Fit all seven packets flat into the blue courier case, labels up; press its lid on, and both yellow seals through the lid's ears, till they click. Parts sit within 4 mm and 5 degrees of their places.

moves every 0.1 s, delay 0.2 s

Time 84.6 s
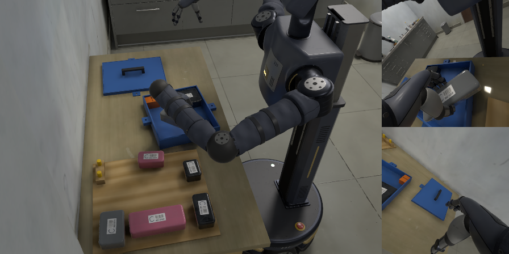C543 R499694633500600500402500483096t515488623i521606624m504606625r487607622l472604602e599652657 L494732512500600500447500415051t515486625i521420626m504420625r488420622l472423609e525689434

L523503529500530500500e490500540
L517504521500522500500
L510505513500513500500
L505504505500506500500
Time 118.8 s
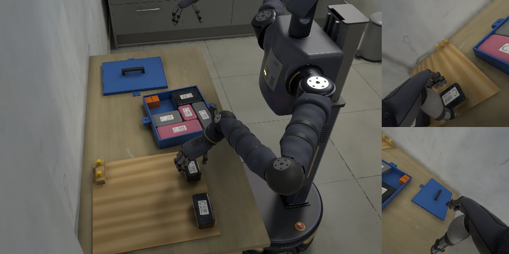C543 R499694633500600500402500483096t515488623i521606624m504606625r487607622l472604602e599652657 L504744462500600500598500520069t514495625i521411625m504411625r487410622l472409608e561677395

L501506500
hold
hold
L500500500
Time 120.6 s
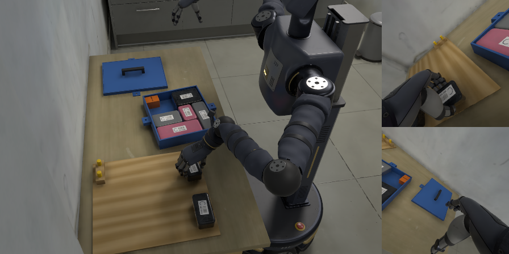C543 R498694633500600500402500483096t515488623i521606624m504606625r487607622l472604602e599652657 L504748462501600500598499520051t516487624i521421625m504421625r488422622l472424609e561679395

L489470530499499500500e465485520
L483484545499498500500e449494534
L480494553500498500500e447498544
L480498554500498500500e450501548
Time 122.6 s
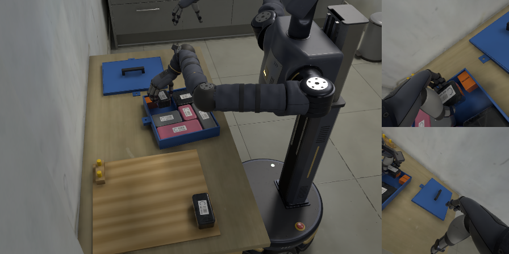C543 R499694633500600500402500483096t515488623i521606624m504606625r487607622l472604602e599653657 L472735548500600499596500529051t515487625i520422625m503422625r488422621l472426609e516680477

L499504501500501500500
L498509501500502500500e502512498
L499517500500502500500e503522499
L500524499e504525500
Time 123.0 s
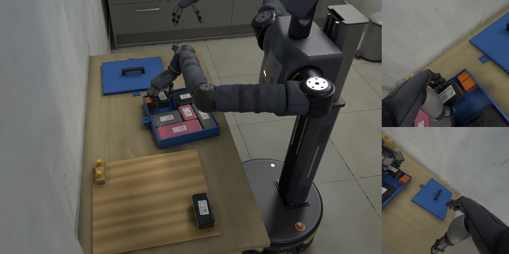C543 R499694633500600500402500483096t515488623i521606624m504606625r487607622l472604602e599653657 L471736548500600500596500529051t515487625i520422625m503422625r488422621l472426609e516681477

L500525499e505525500
L500521500e505520501
L500514500
L501507500
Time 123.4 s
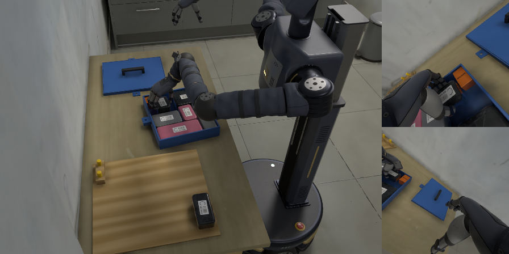C543 R499694633500600500402500483096t515488623i521606624m504606625r487607622l472604602e599652657 L471745548500600499596500527051t515487625i520422625m503422625r488422621l472426609e517691477

L500503500
L500501500
hold
hold
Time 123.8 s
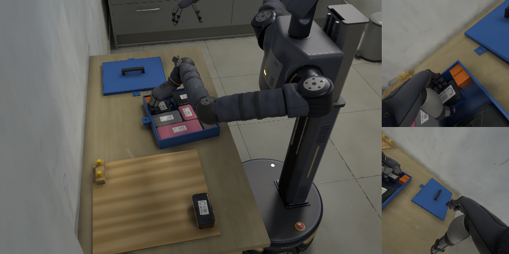C543 R499694633500600500402500483096t515488623i521606624m504606625r487607622l472604602e599652657 L471749548500600500596500527051t515487625i520422625m503422625r488422621l472426609e518694477

Lt499485498i500509499m501506499r500502500
L501499500500500502500t500499500i500501500m500501500r500501500
L502496501498500510500t500501500i500498500m500498500r500498500l500498500e502507500
L503493501495500517500t500502500i500497500m500497500r500497500l500497500e505515503
L503492501495500519500t500503500i500496500m500496500r500495500l500495500e507520503
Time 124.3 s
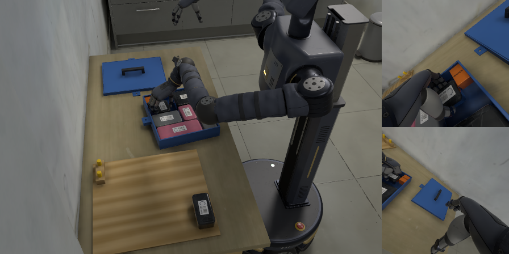C543 R499694633500600500402500483096t515488623i521606624m504606625r487607622l472604602e599652657 L471749548499600500596501527053t515489625i520421625m504422625r487422622l472426609e518694477

L499493500495500517500t500504500i500495500m500495500r500494500l501493500e507518503
L489496497497500510500t500502500i500497500l500489500e503508501
L481499494t500499500l500492500e500501498
L484500493e499499497
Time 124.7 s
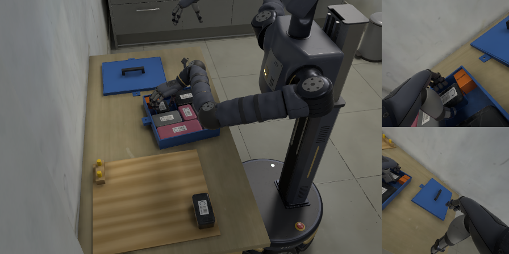C543 R499694633500600500402500483096t515488623i521606624m504606625r487607622l472604602e599652657 L471746548473596492592528526061t515493625i521417625m504417625r487417622l473421609e521701478

L492501496
L497500499
hold
hold
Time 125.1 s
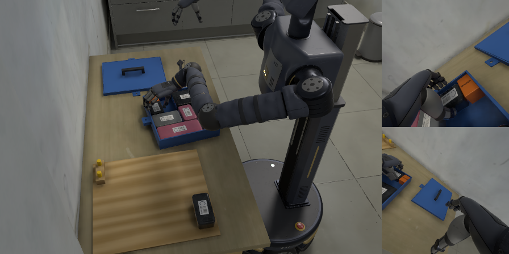C543 R499694633500600500402500483096t515488623i521606624m504606625r487607622l472604602e599652657 L464746546471595491592530526062t515492625i521415625m504415625r487415622l473413609e521701478

hold
L500490500t500503500i500496500m500496500r500496500l500496500
L501480496
L507477479500500499500
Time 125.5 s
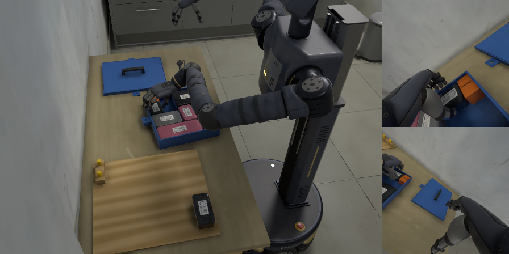C543 R499694633500600500402500483096t515488623i521606624m504606625r487607622l472604602e599652657 L464745546471595492592530526062t515492625i521415625m504415625r487415622l473413609e521701478

L514481460501501497500e496493456
L519489448501501496500e500496444
L521496442501501496500e506499441
L521499441501501496500e512501439
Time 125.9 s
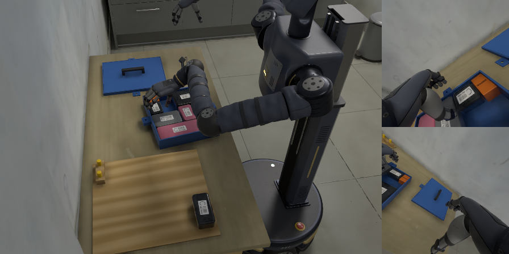C543 R499694634500600500402500483096t515488623i521606624m504606625r487607622l472604602e599652657 L469736535473596493593528525069t515495625i521412625m504411625r487411622l472409608e519698467

L521500441501501495500e518500439
L522501441500501495500e523499440
L522501441500501495500e528496441
L522501441501502495500e534493442
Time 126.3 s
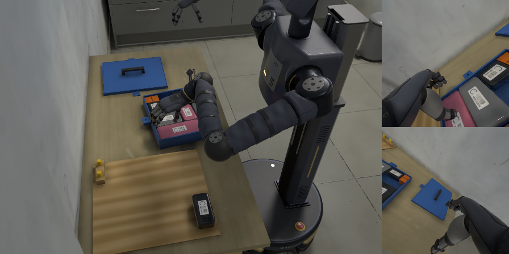C543 R499694633500600500402500483096t515488623i521606624m504606625r487607622l472604602e599652657 L478736509478597495595522524069t515495625i521412625m504411625r487411622l472409608e524698441

L522500441501502495500e540490443
L522500442501501496500e545489447
L521500442501501496500e551486451
L521500442501501495500e556483455
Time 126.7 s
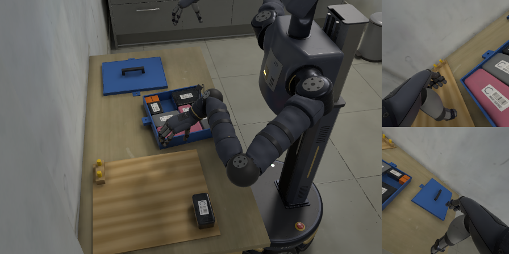C543 R499694633500600500402500483096t515488623i521606624m504606625r487607622l472604602e599652657 L488736483485599497596516522069t515495625i521412625m504411625r487411622l472409608e540695415

L521500442500501495500e560481460
L521500442500501496500e564478466
L521500442501501496500
L522500442501501496500
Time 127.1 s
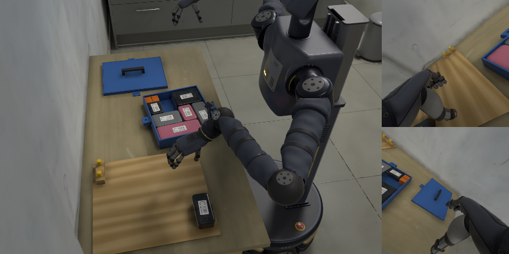C543 R499694633500600500402500483096t515488623i521606624m504606625r487607622l472604602e599652657 L497736461490599498597510520069t515495625i521412625m504411625r487411622l472409608e564688395

L521501442501501496500
L519503446501501496500
L517506453500501497500
L512508467500501498500
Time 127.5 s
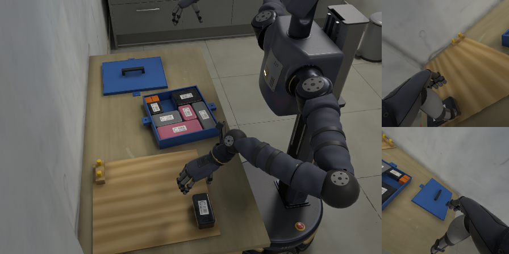C543 R499694633500600500402500483096t515488623i521606624m504606625r487607622l472604602e599652657 L508736432497600500598503518069t515495625i521412625m504411625r487411622l472409608e593679387

L507509481
L503506492500500499500
L501502497
hold
